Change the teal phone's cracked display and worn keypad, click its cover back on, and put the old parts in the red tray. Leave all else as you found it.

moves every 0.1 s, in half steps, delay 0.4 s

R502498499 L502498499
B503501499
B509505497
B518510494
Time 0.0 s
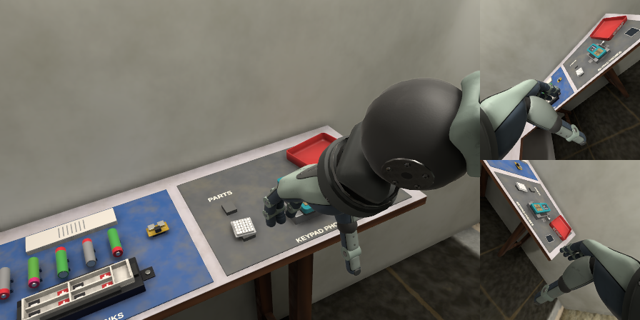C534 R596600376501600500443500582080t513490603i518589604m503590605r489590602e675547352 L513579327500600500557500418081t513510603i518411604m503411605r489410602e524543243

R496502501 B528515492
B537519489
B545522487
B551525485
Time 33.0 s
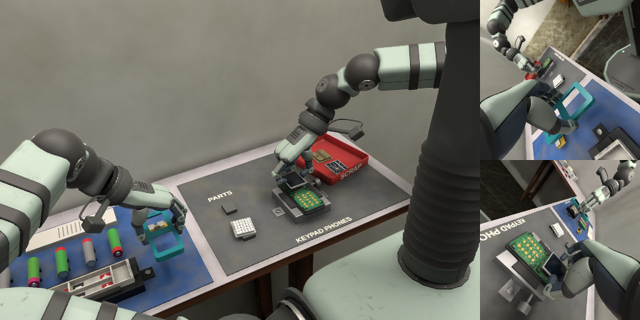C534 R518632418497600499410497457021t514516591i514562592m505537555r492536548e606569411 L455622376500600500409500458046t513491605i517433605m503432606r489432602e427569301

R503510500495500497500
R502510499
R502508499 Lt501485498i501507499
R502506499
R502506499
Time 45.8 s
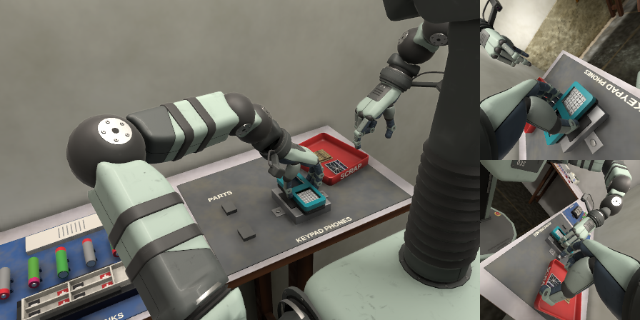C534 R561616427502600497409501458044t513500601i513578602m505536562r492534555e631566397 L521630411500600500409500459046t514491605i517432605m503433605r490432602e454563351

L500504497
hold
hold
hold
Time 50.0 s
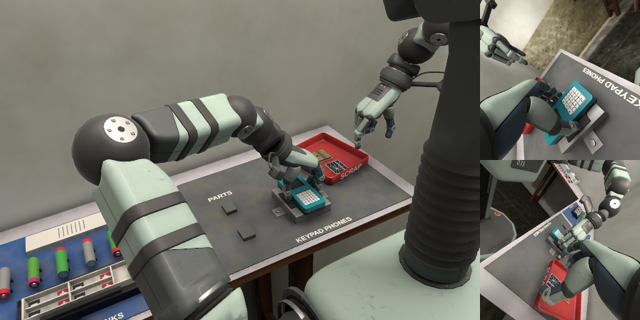C534 R561616427502600497409501458044t513500601i513578602m505536562r492534555e631566397 L521632411498600500408498461053t514495604i517429605m503430604r489430601e455563352

L500494497t500499500
hold
Lt500498500i501502500m500502500r500502500
Lt500494500i501506500m500505500r500505500
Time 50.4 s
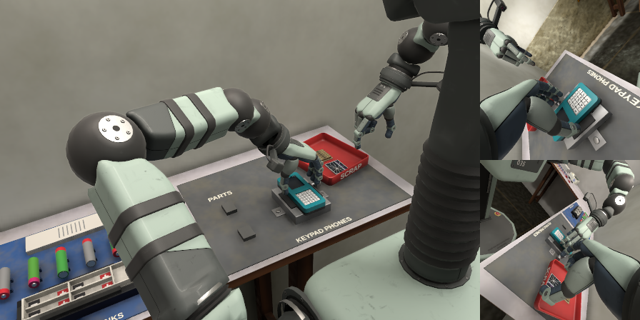C534 R561616427502600497409501458044t513500601i513578602m505536562r492534555e631566397 L520628412500600500409500458059t513497604i517425605m503425605r489425602e455562350

Lt500491500i500509500m500509500r500509500
Lt500489500i500511500m500511500r500511500
Lt500497500i500504500m500504500r500506500
Lt500491499i500505500m500501500r500505500
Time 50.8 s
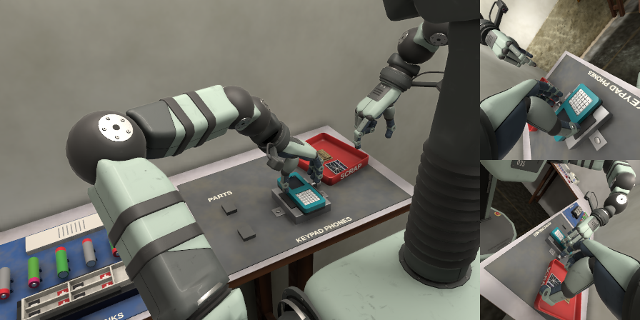C534 R561616427502600497409501458044t513500601i513578602m505536562r492534555e631566397 L520627412500600500409500458057t513496604i518426605m503426605r489426602e455561350

Lt500501500i500501500m500501500r500501500
Lt500498500i500504500m500504500r500503500
Lt500498500
Lt500490499i500506499m500502500
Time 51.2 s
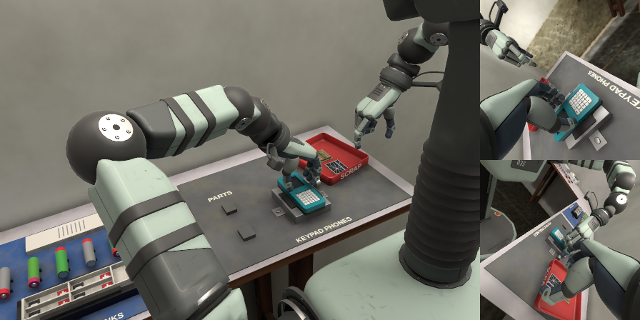C534 R561616427502600497409501458044t513500601i513578602m505536562r492534555e631566397 L520627412500600500409499458039t513487604i518435605m503436605r489436602e455561350

Lt502477494i499512497m500505499
Lt500500501i500500501m500501500
Lt499506501i500496501
hold
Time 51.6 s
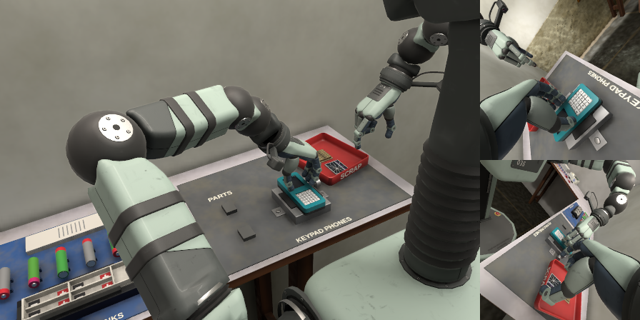C534 R561616427502600497409501458044t513500601i513578602m505536562r492534555e631566397 L520627412500600500409499458032t513484604i518439605m503439605r489439602e455561350

hold
Lt500502500
hold
L499500498
